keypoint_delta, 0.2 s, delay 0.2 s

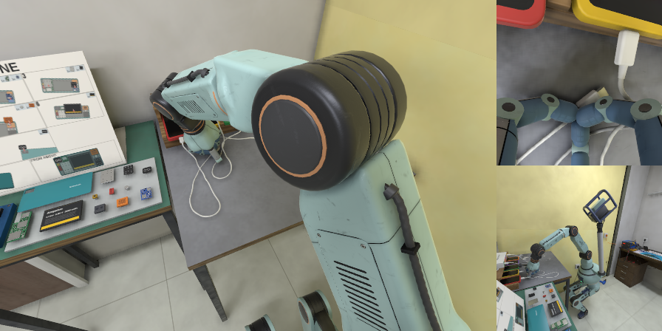R -107 465 492, 17 93 33, 98 -19 0, 2, tips 0 -10 131, 5 3 127, -9 6 131. Base. Head -22 47. Camera 466, 0 73 68, 100 0 0

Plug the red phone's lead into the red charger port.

R500500501504498501495500501t500507495i492496496m511493491 B500500500
